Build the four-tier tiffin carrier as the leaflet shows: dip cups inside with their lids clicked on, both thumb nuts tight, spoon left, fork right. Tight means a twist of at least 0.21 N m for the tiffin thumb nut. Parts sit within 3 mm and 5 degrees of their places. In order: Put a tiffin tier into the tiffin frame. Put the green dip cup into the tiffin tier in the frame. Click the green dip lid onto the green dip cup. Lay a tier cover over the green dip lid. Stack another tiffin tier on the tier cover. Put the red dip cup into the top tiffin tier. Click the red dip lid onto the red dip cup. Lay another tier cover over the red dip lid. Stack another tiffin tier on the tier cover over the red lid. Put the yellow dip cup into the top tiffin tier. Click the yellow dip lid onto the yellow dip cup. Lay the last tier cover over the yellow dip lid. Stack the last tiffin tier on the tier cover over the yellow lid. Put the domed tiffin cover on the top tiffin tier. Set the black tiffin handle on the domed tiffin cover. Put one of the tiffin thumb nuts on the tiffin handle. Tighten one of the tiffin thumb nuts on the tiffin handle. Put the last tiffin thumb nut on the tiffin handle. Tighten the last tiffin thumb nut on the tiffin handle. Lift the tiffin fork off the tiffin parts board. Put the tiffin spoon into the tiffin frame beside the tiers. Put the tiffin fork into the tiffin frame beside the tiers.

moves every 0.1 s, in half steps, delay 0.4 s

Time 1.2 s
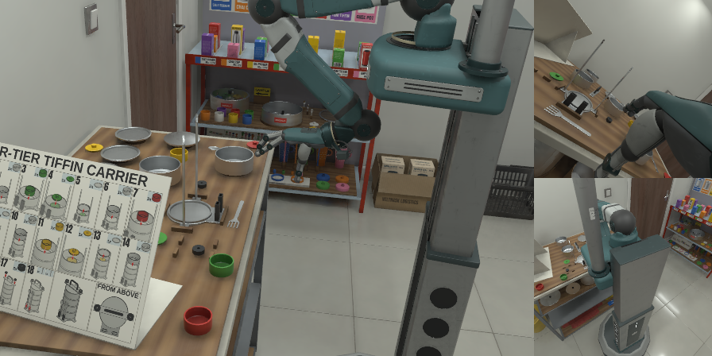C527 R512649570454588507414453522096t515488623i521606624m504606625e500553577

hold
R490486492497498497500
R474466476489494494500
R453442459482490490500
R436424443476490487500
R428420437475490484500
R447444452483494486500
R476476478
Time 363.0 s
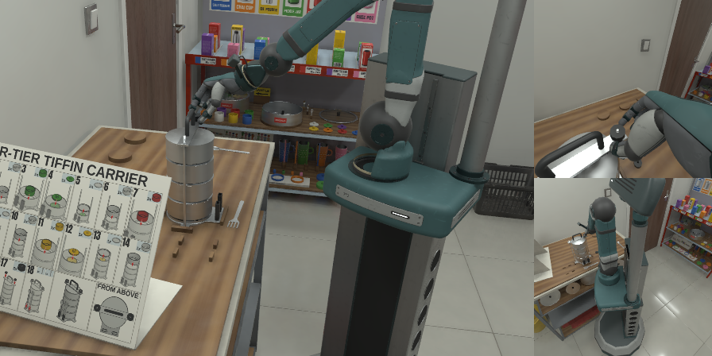C527 R460619568447578466446500584020t512522624i515571625m506543572e571524543

R496496499517482489500
R498498500517482489500
R498498498517480489500
R497498497517480489500
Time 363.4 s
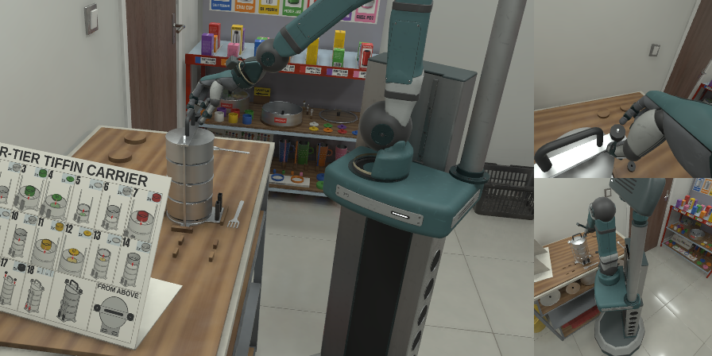C527 R460619568456584469438496578023t514520625i515573625m506543574e570524543

R497498497517480489500
R497498497517480489500
R498500498517480489500
R497498497515480489500
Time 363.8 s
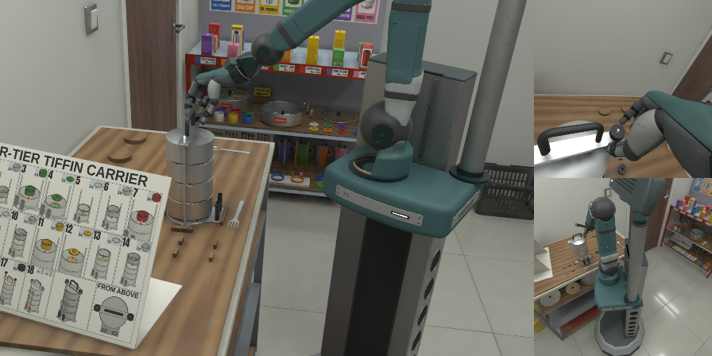C527 R460618568467591475427492568023t515520625i515573625m506543574e570524543

R497498497515480489500
R497500497515480489500
R498500498515480489500
R498500498515478489500
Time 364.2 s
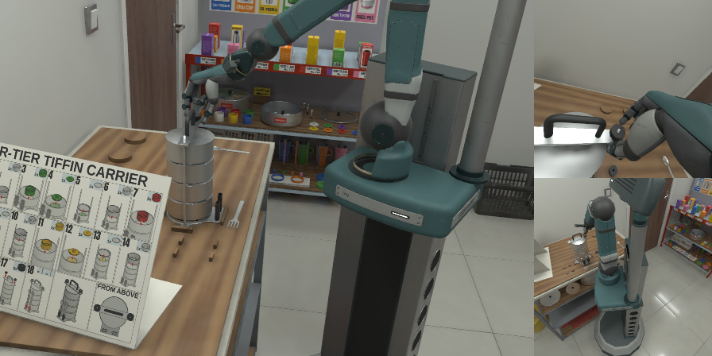C527 R460618568478596483417490554023t515520625i515573625m506543574e568524544

R497498497514478491500
R497498497514478491500
R499500496514478491500
R499500496514478491500
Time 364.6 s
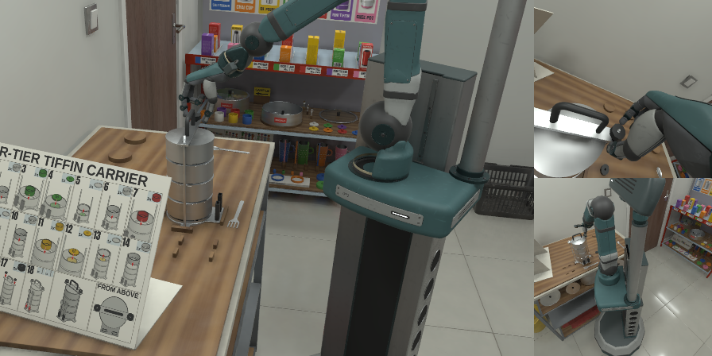C527 R459618568487599490410492543023t515520625i515573625m506543574e567524544

R498500498514478491500
R497500497514478491500
R497500497512480492500
R500500498508486500500
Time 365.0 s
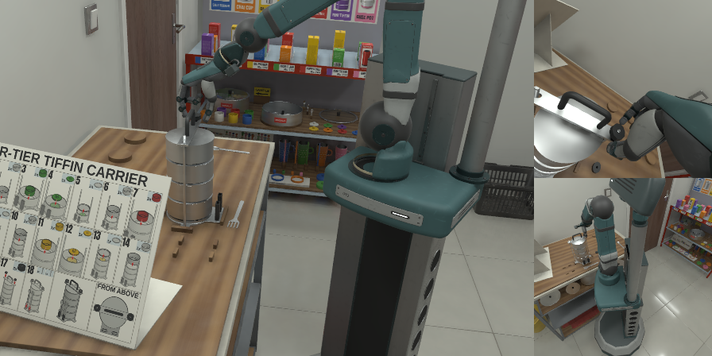C527 R459618568494600500404495527023t515520625i515573625m506543574e565524544

R502500498507494508500
R504502499504498511500
R502502498503500513500
R502504498503500513500
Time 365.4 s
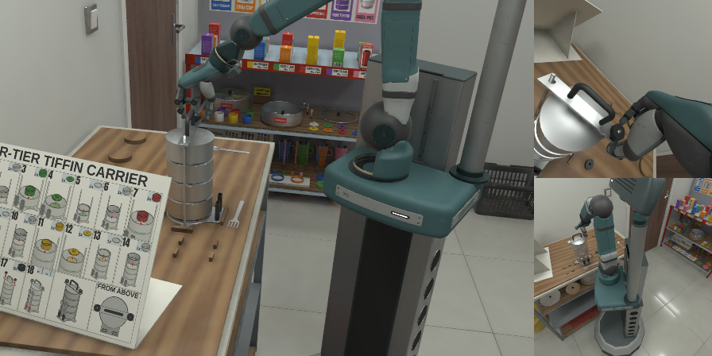C527 R459618568500599510401499510023t515520625i515573625m506543574e564524545

R502504498503500513500
R502502500503500513500
R502502500503500515500
R500504500503500515500
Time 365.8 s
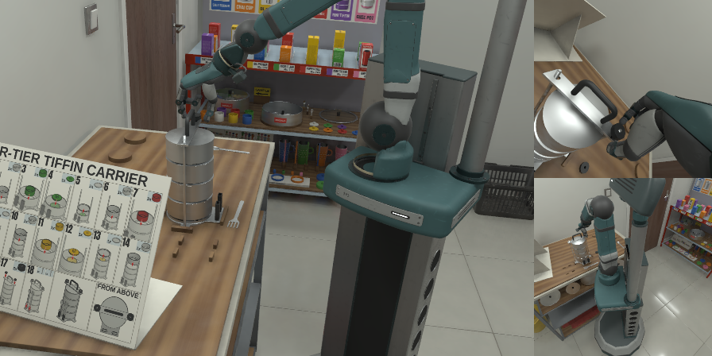C527 R459619568493599513401492509023t515520625i515573625m506543574e566524544

R502504498503500513500
R502504498503500513500
R502504500503500513500
R502502500
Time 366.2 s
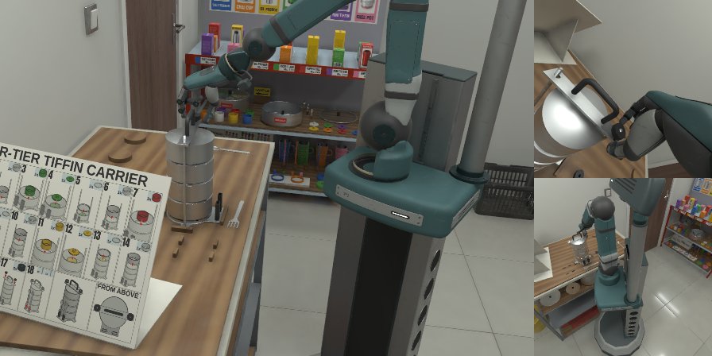C527 R459619568484597515402482508023t515520625i515573625m506543574e568524544

R500500500
hold
Rt501507500i500495500
hold
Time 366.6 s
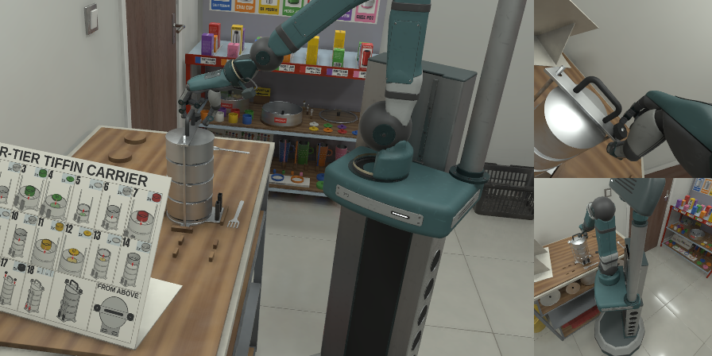C527 R459620568474595518404472508023t515520625i515573625m506543574e569524543

Ri500495500
Rt500501500i500495500
Ri500495500
Ri500495500
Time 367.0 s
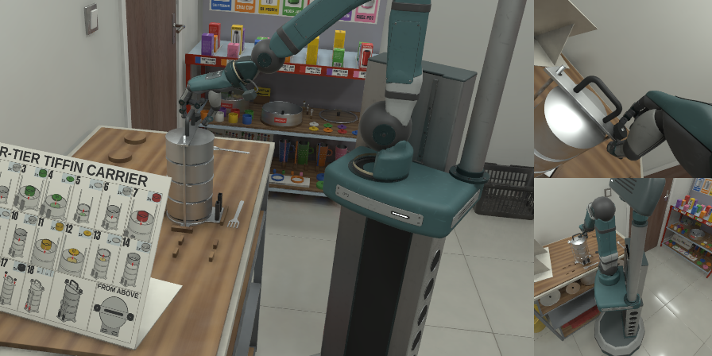C527 R459620568473595518404472508019t515523625i516571625m506543574e569524543

Rt500505499i500497499
Rt501516496i501488496m500500498
Rt502527491i503477491m500500497
Rt504534486i506469486m500500497
Rt504533487i506470486m500500497
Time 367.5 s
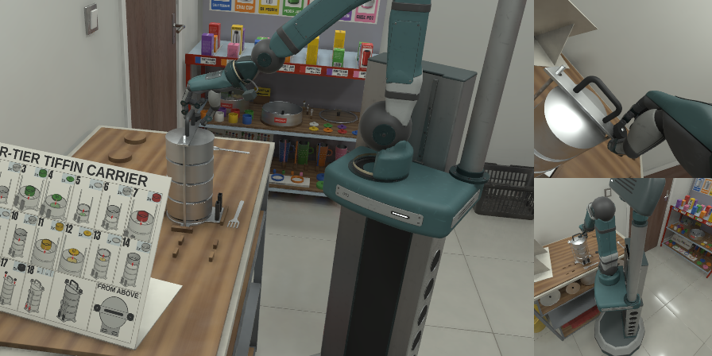C527 R459620568473595518404472508014t515525625i515565626m506543574e569524543

Ri506469486m500500497
Rm500500497
Rm500500497
Rm500500497
Rm500500497
hold
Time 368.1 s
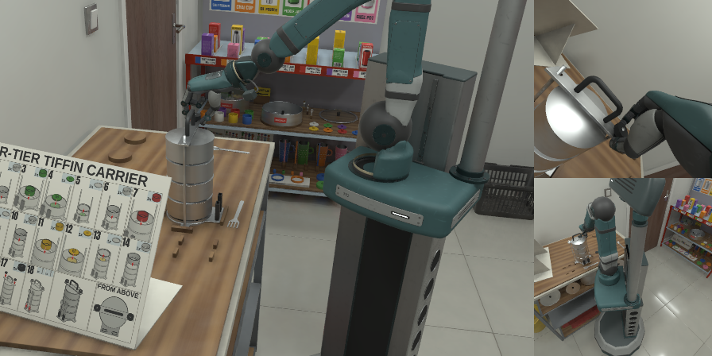C527 R459620568474595518404472508011t514528624i515564625m507543568e569524543

Rm500500497
hold
Rt504525492i504476491m500501499
Rt501509498i501492498m500500501
Rt500499500i500501500m500500502
Rt500497500i500503500
Rt500496500i500505500
hold
Ri500502500
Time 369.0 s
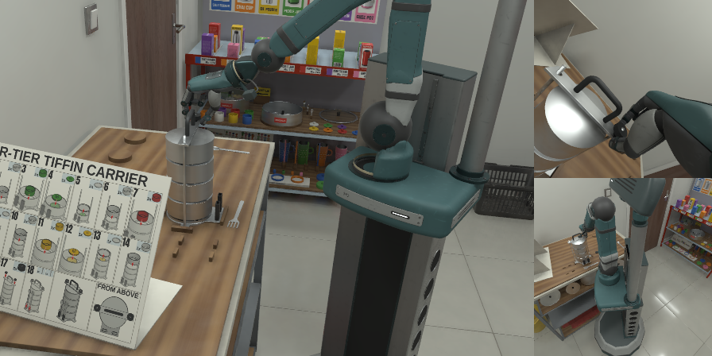C527 R459620568474595518404472508012t515527624i516565625m507544564e569524543

Rt500498500m500500502
Rt500499500i499500500m500500505
R500498500499500494500i499501500m500500506
R498498502497500487500t501500500m500500506
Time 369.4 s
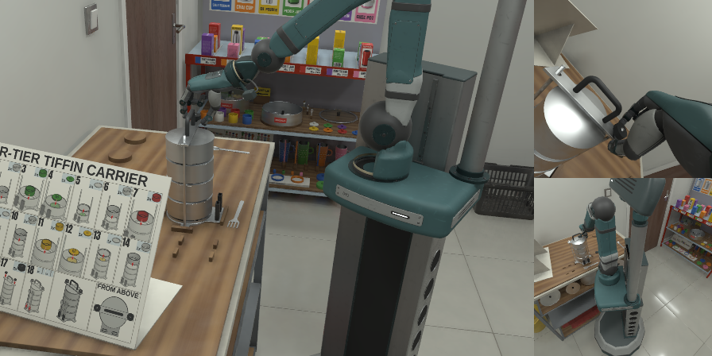C527 R459620568473595518404472508019t514523624i516570625m507544565e569524543

R496496501495500485500t501501500i500501500m500500502
R496496501495500485500m499500502
R498496500495500485500m499500502
R498496500495500485500
R498496502497500483500
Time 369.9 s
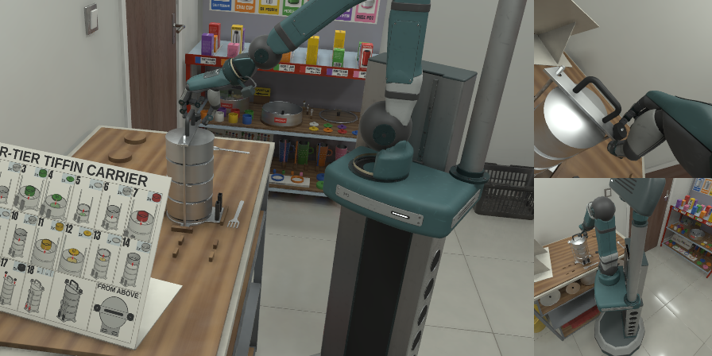C527 R459620568479596517403477508020t515522624i515571625m507543572e569524544

R498496502497500483500
R498496502495500485500
R498496500497500485500
R498498500
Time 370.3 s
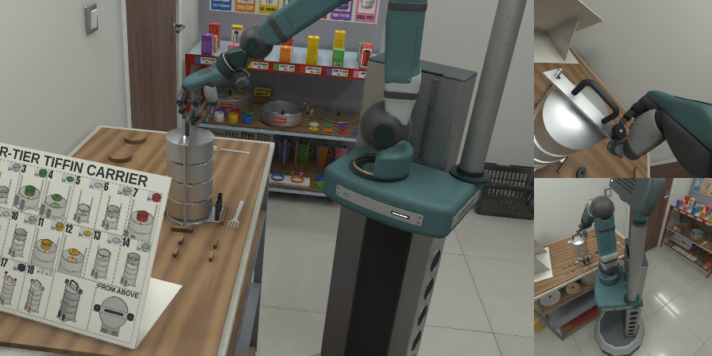C527 R459619568491599513401490509019t515523624i515571625m506543574e566524544

R498498500499500496500
R500500500
hold
R500500500504494501500t500505500i500495500
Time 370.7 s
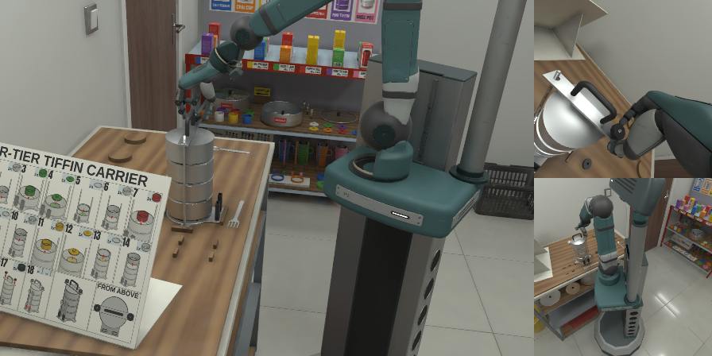C527 R459618568501599511400500509019t515523624i515571625m506543574e564524545

R501500496528464504500
R504502491548438504500i500495500
R504502491538450502500t500501500i500495500
R501500496516478501500t500498500i500495500
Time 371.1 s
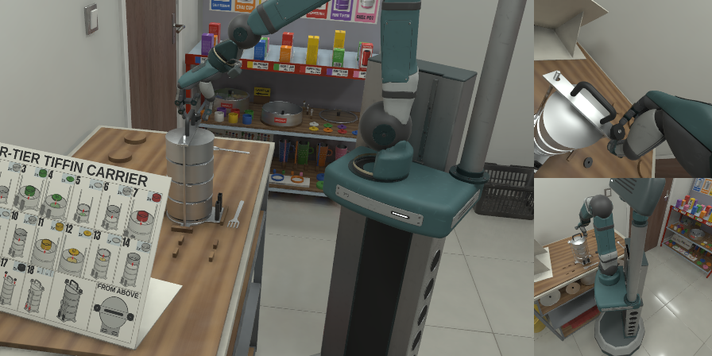C527 R459618568501599512400501507018t515524624i515571625m506543574e563524545

Rt500502499i500496499
R500500500496504499500t500510498i501491497m500500498
R500500502478526497500t501516496i502486495m500500497
R496498507460552496500t501516496i502484495
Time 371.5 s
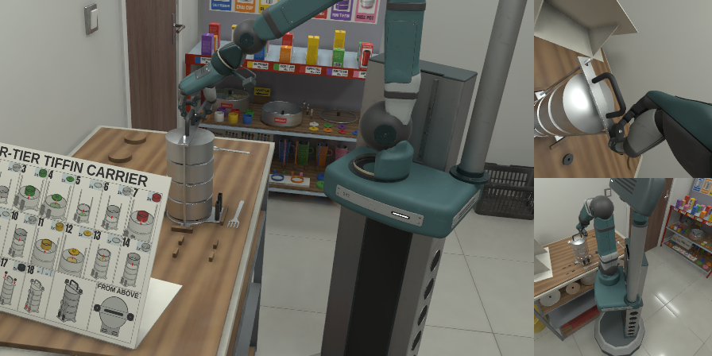C527 R459618567492594534403500477013t515527624i515566626m506543574e566524544

R498498510449568499500t502516496i502483495m500500497
R502498511445576507500t504516496m500500497
R505500513446582515500t507517495i503485495m500500497
R507502514446582523500t510518495i502486495m500500497
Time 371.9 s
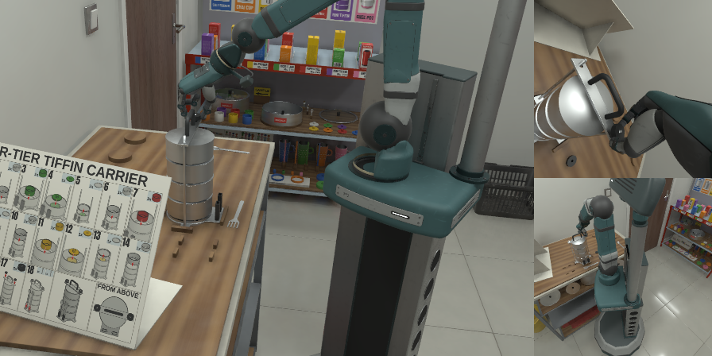C527 R459618567497597526401500489010t514529624i515564625m506543572e565524544

R510504510448578532500
R512504511451572539500t511513498i500490497m500500498
R512506509453564545500t505504500i500496499m500500501
R511508506461552547500t501497501i501500500
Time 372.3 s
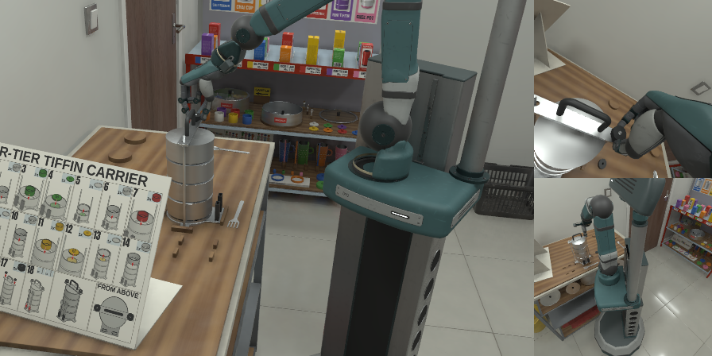C527 R459618568494599488409500542010t507528624i516562625m506543568e564524545

R507508504477530532500t500494500i501502500
R502506502494508509500t502492501i501504500
R493500503514484481500t501495500
R492496500531462462500i500502500
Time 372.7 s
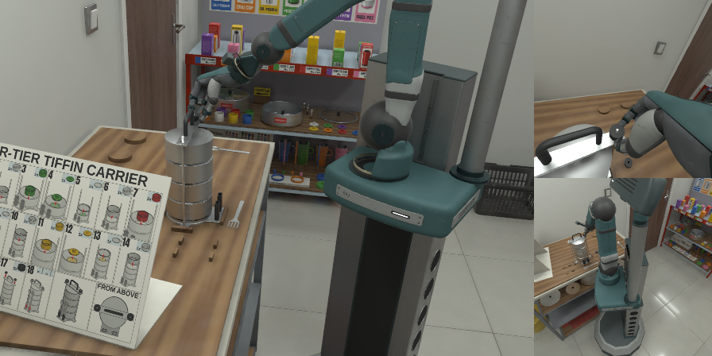C527 R460618568457584467440500580008t506531623i516564625m506543567e570524543

R488494497542446456500t500498500
R489494496546436457500t504499501i499501500m500500503
R491496494551426464500t506500501m500500504
R492496490553420472500t507501501i499502500m500500505
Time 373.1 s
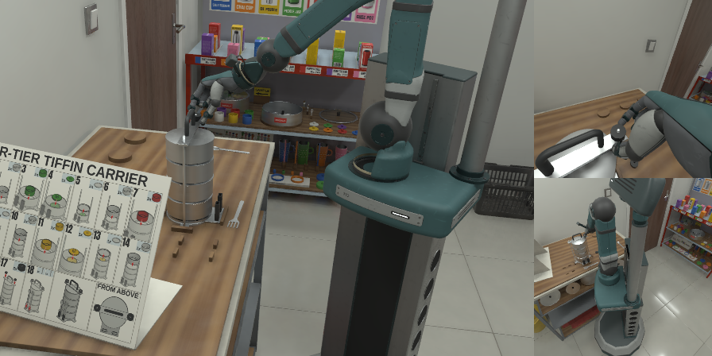C527 R460619568457584468440500580017t507523623i517568625m506543568e570524543

R494498489553420481500m500500502
R497498487554422489500t503506500i499496500m500500502
R501502488554426497500t502506500
R504502489551434503500t501506500
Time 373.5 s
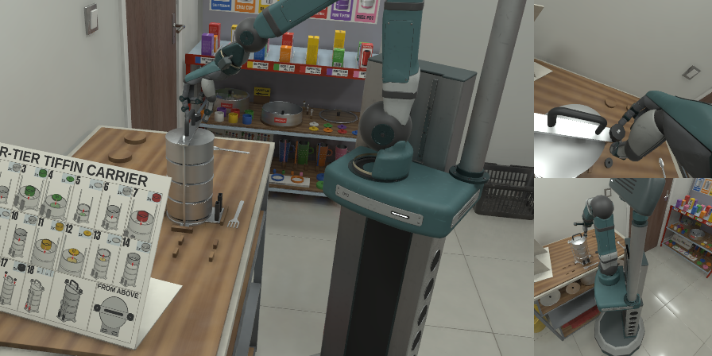C527 R459618568497600493407499536019t512522624i516569625m506543572e564524545

R502500492532460503500t501500500i500495500
R499500496512484501500i500495500
Rt500505499i501495499
R500500500496504499500t500514497i502491497m500500498
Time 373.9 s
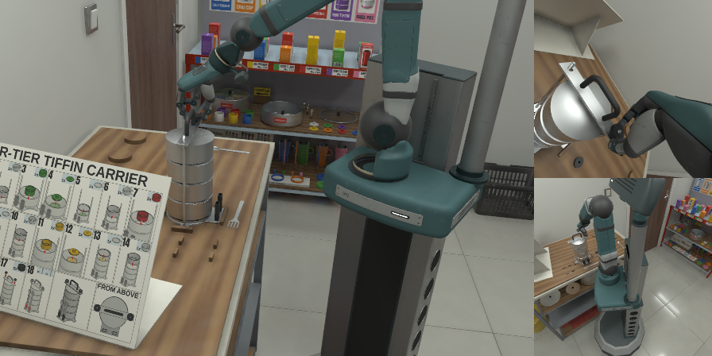C527 R459618568497597526401499489014t515526625i515567625m506543573e564524545

R499500504478526497500t500520494i502486495m500500497
R496498507460552497500t501520494i502485495
R496498509449570501500i502484495m500500497
R498498510445576507500t504518495m500500497
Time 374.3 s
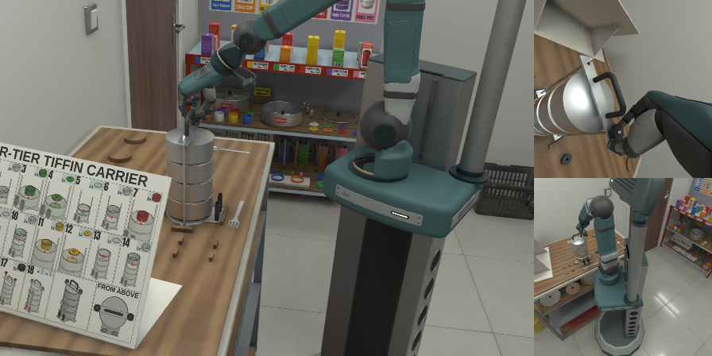C527 R459618567492594534403500477013t516526625i515564626m506543574e566524544

R504500511446580515500m500500497
R508502512446582521500t509519495m500500497
R510502510449578530500t513518495m500500497
R512504511451572539500t511514497i501490497m500500498
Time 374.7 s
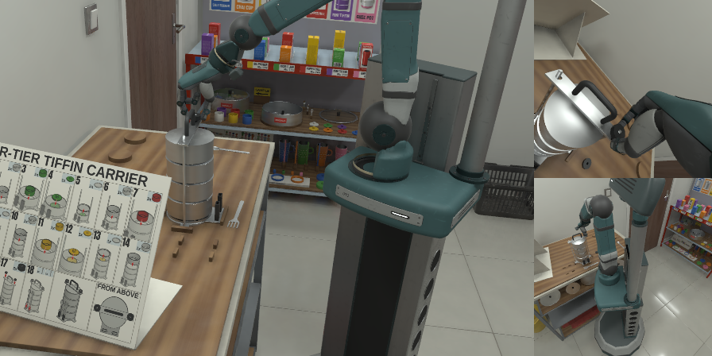C527 R459618568500600502402499521010t510528624i516563625m506543570e564524545

R512506509455564546500t505504500i500496499m500500501
R513508507462552545500t502498501i499500500m500500502
R509508506475530529500t501495501i500502500
R501504504491512512500t502493501i500504500
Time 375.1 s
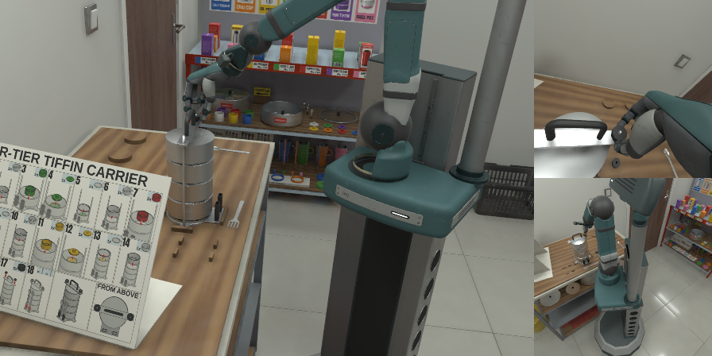C527 R459618568478594474424500565009t505529623i516563625m506543566e567524544

R499502504t502495500
Rt502496500
hold
hold
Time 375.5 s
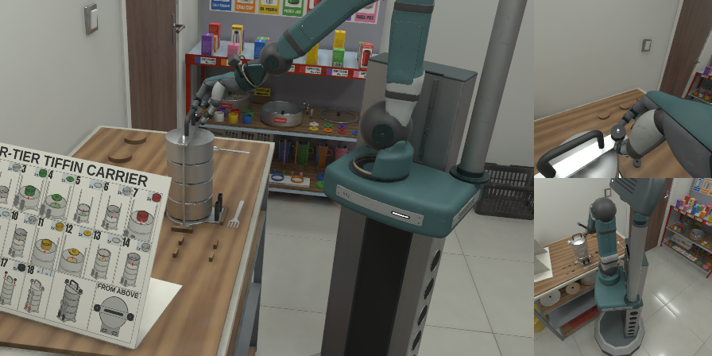C527 R460618568447577466447500585014t505526624i516566625m506543568e571524543

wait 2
Rt508506501i499495500m500500506
hold
Ri500495500
Rt503506500i500494500
Rt502507500i500499500
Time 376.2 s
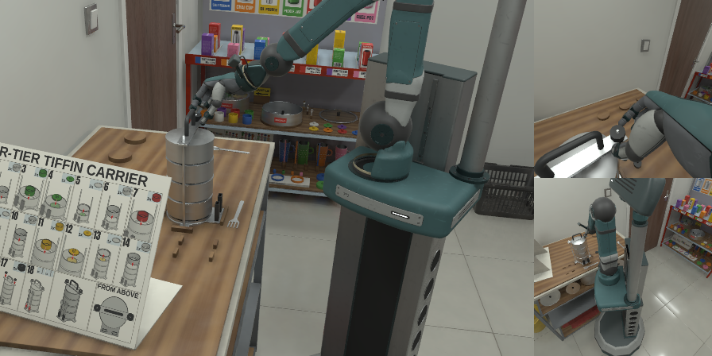C527 R460619568446577466447500585019t507522624i516568626m506543568e571524543

hold
Rt503510498i502490497
Rt503516495i503481494m500500497
Rt504523492i504475491
Rm500500497
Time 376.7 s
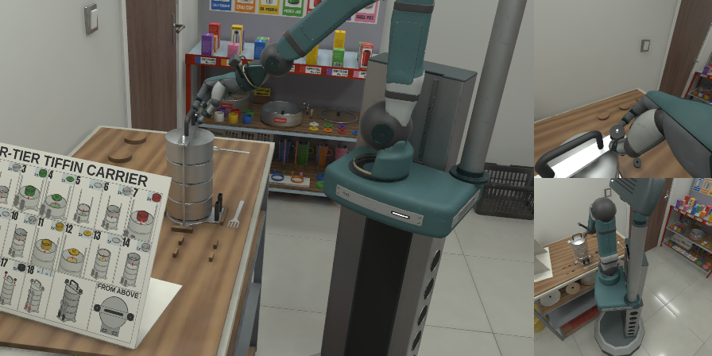C527 R461618568447577466447500585013t513527625i515565626m506544574e571524543

R496502499505496495500m500500497
R496500499512486482500m500500497
R494498499520476474500m500500497
R494498499525468471500
R492496498527464471500t502522493m500500497
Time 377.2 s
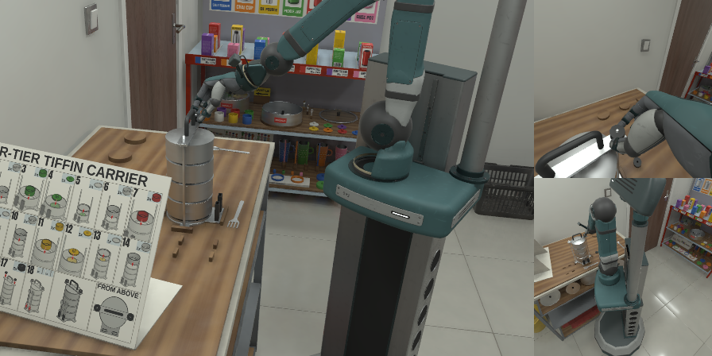C527 R460618568447578466446501584010t513528624i515563626m507544571e571524543

R493496496528460473500
R493498494530458476500
R493498492529456480500t497523492m500500497
R494498490527458481500
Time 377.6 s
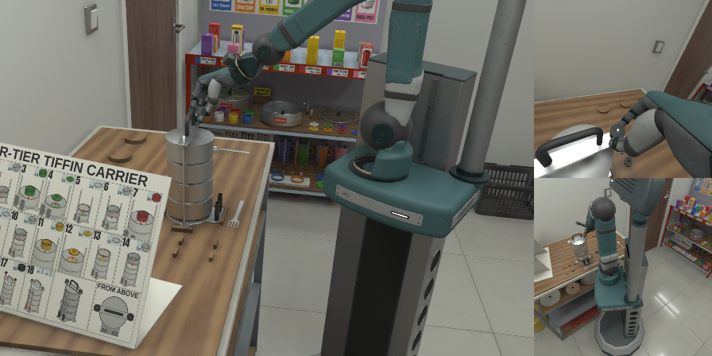C527 R460618568465588469435500576010t515528625i515563626m507544568e570524543

R494498489526458485500t493523492m500501498
R496498491519468490500t496512497i502488497m500501500
R497500493509484496500t500499500i500499500m500500502
R499500494502494498500t500498500i500502500
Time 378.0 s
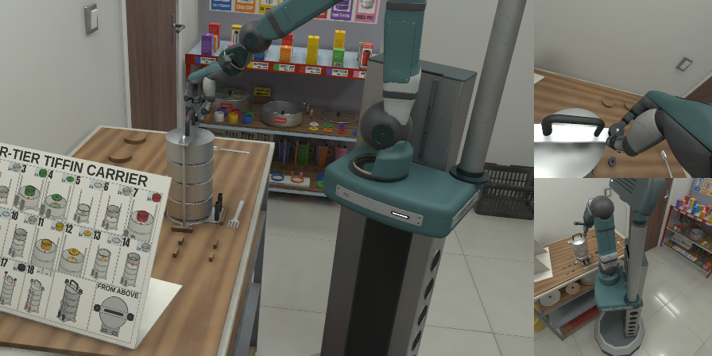C527 R460618569490598484414499550011t521527625i515562626m507544565e565524545

Rt500496500i500504500
Rt498494499i500507499m500500502
Rt496496499i500507499m500498504
Rt495499500m500498504
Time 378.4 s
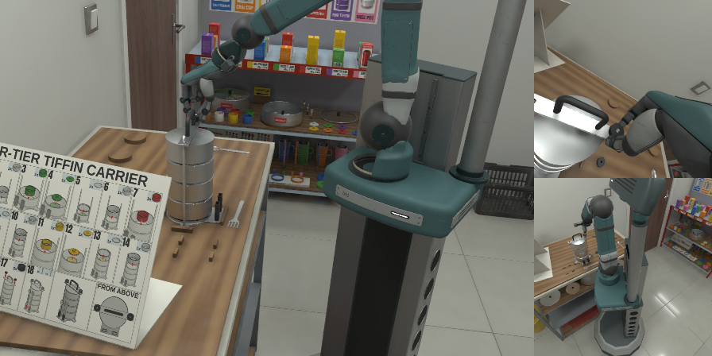C527 R460618569498600494406500535012t521527625i515563626m507545564e564524545

Rt496502500i500501500m499500506
Rm499501505
hold
Ri500499500
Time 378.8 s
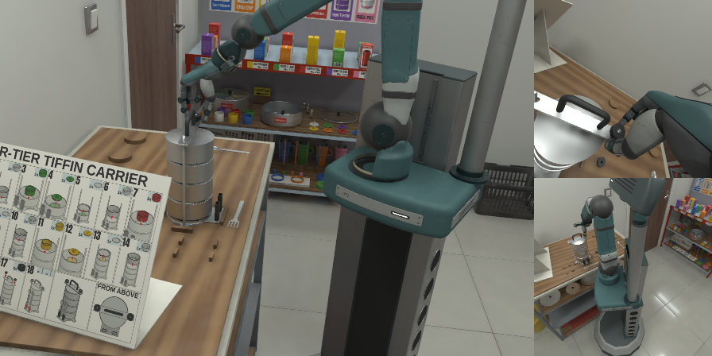C527 R460618568498600494406500534020t519521624i515570625m507544567e564524545

Rm500500501
hold
hold
R500500500503498505500t499497500i500502500
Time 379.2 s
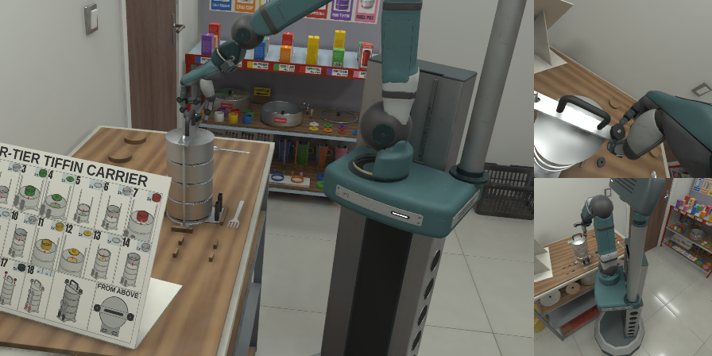C527 R460618568498600494406500534019t516523624i515571625m506543573e564524545

R502502500504498509500
R502502498506496511500
R502502498507496514500t500499500
R500502498507496514500
R502502498508496512500
R502502498508496512500
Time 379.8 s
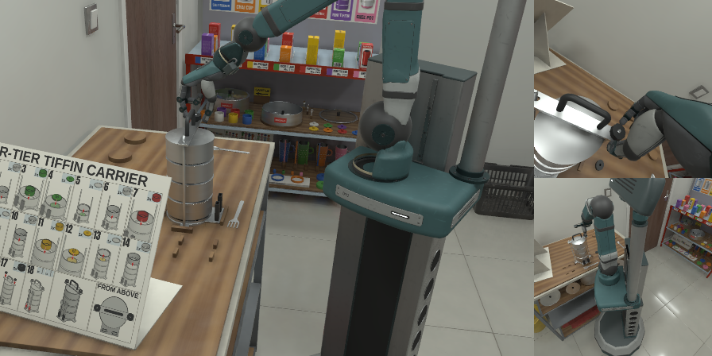C527 R460619568494600496406496533022t515521624i515573625m506543574e565524545

R502504500506496511500
R500504500506496511500
R500502500508496512500
R502502498507496514500
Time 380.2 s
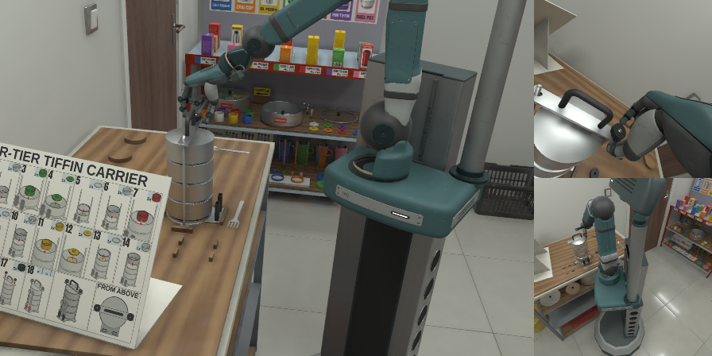C527 R460619568485599501405485529023t515521624i515573625m506543574e568524544

R502502498506498511500
R500502498503498507500
hold
hold
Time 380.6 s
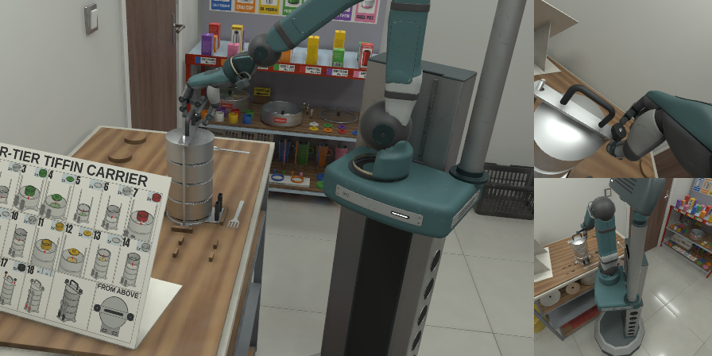C527 R459619568476597505406476525023t515521624i515573625m506543574e569524543

R502500500500500500500t500505500i500495500
hold
R500500500t500505500
Rt500504500i500495500
Rt500499500i500495500
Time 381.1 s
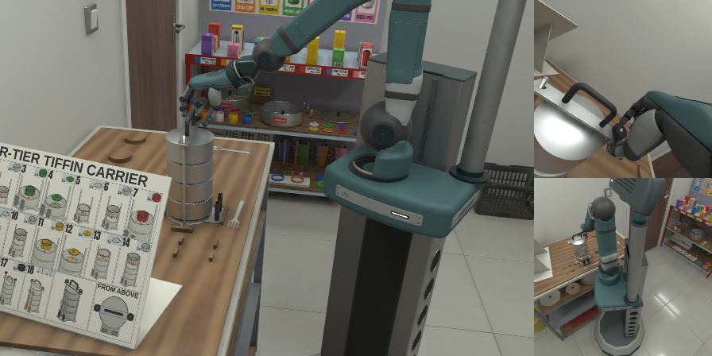C527 R459620568472596507407471524022t515521624i515573625m506543574e570524543

Ri500495500
Ri500495500
Rt500505499i500497499
Rt502516496i502488496m500500498
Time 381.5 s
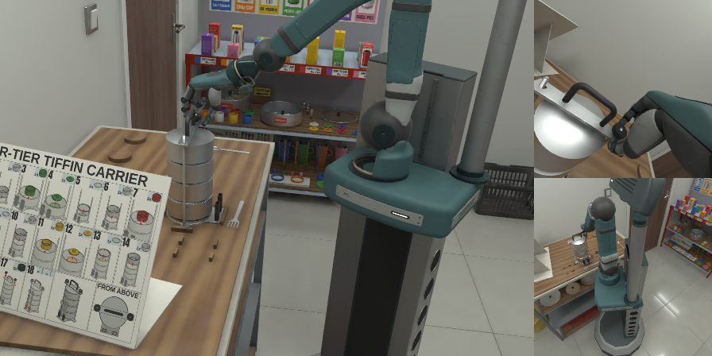C527 R460620568472596507407471524016t515524625i515568625m506543574e570524543

Rt503528492i504477491m500500497
Rt504534487i505470486m500500497
Ri505470486m500500497
Ri504469486m500500497
Rt505531488m500500497
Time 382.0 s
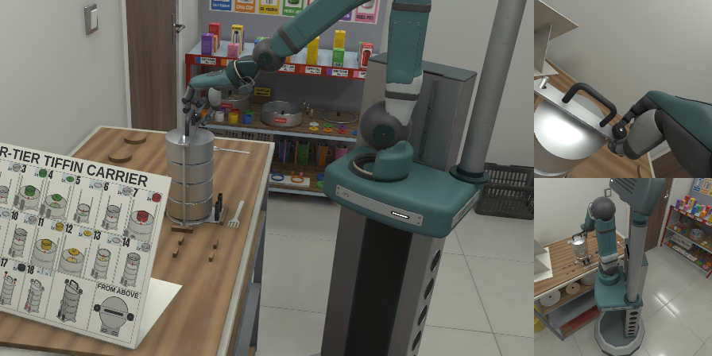C527 R460620568472596507407471524012t515526624i516564625m506543572e570524543

Rm500500497
Rm500500497
hold
Rt506532488m500500497
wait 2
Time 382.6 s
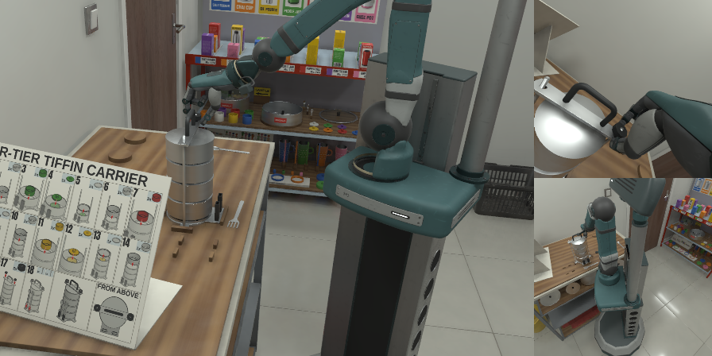C527 R460620568473596507407472524011t514527624i516563625m506543567e570524543

Rt503517495i502484494
Rt499500500i500499500m500500501
Rt500498500i500502500
Rt500496500i500504500
Rt501496500i500506500m500500503
Rt501497500i499506500m500500506
Rt501499500i499503500m500500506
Rt501501500m500500506
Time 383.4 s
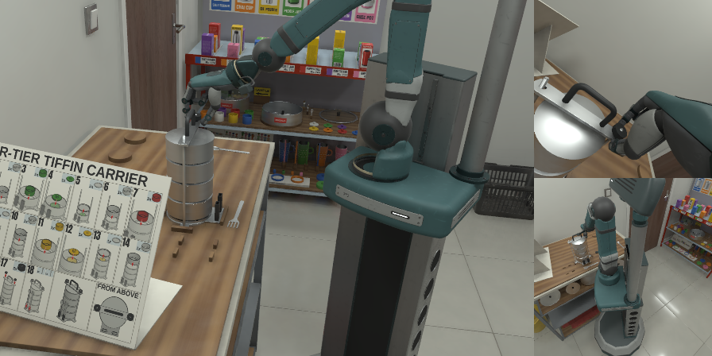C527 R460620568472596507407471524015t514524624i516565626m506543565e570524543

R500500500498500498500m500500502
R498498502495502493500m500500502
R498498502494504489500m500500502
R498496502492504488500
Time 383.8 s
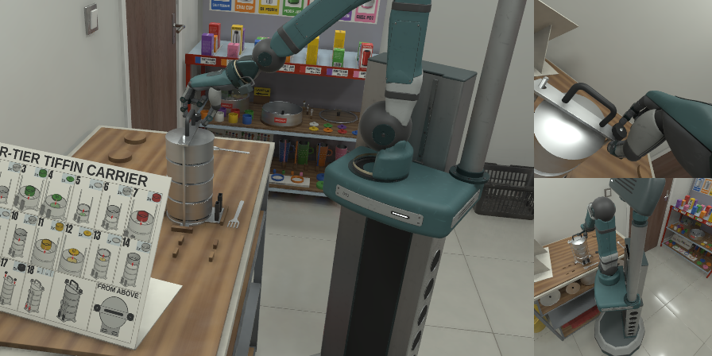C527 R459620568472596507407471524020t515522624i516571625m506543570e570524543

R498496502492504488500
R498496502494504489500
R500498502495504487500m500501500
R498496502493504486500
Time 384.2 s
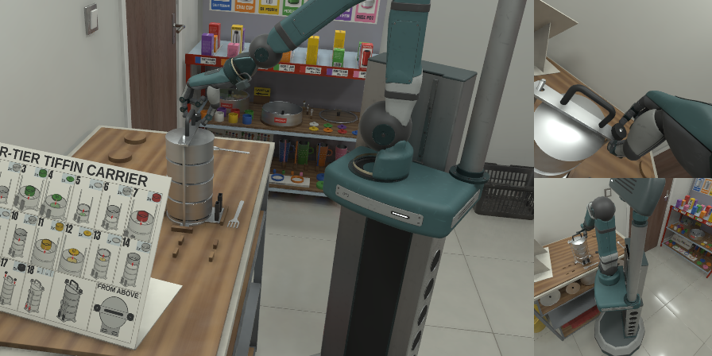C527 R459619568478597504406477526019t515523624i516571625m506543573e569524543

R498496502492504488500
R498496502494504489500
R498496502494504489500
R498498502493504486500
